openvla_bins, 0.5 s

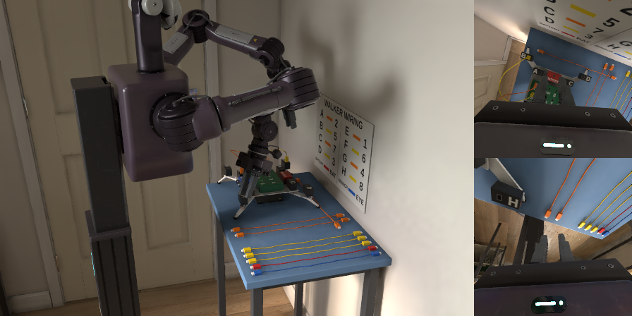R 27 110 1444, -29 95 8, 69 27 -67, 19. L 195 -123 1640, 25 84 48, 48 33 -82, 19. Base. Camera 789, -2 -92 -38

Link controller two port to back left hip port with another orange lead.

123 156 136 99 157 185 51 128 129 127 129 129 128 44 128 128 128
